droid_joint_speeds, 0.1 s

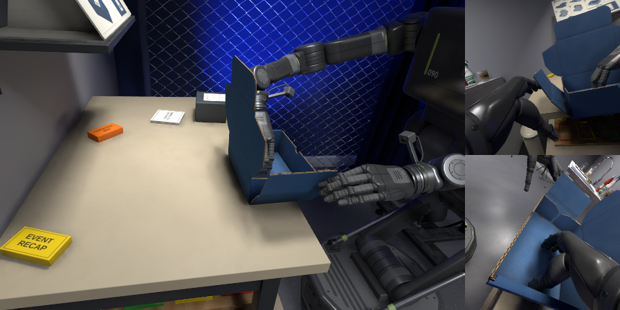R joints 72 18 -76 61 101 -64 -57, 544 -14 817, -2 2 -100, 1 100 2, 80, tips 15 -3 125, 21 91 126, 4 93 125, -12 95 121, -27 96 106. L joints -10 32 -15 131 -19 -40 69, 441 202 863, 64 -29 -71, -77 -28 -58, 96, tips 15 12 123, 21 -104 125, 4 -107 125, -13 -107 122, -27 -102 103. Torso joints 269. Base. Camera 780 648 1234, -19 -84 -50, -98 18 8

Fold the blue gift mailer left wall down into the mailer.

[0.00, 0.00, 0.00, 0.00, 0.00, 0.00, 0.00, 0.33, 0.000, 0.000, 0.000, 0.000, 0.000, 0.000, 0.000, 0.000, 0.000, 0.000, 0.000, 0.000, 0.000, 0.000, 0.000, 0.14, -0.47, -0.11, -0.08, -0.19, 0.12, 0.09, 0.00, 0.000, 0.000, 0.000, 0.000, 0.000, 0.000, 0.000, 0.000, 0.000, 0.000, 0.000, 0.000, 0.000, 0.000, 0.000, 0.000, 0.000, 0.000, 0.00]
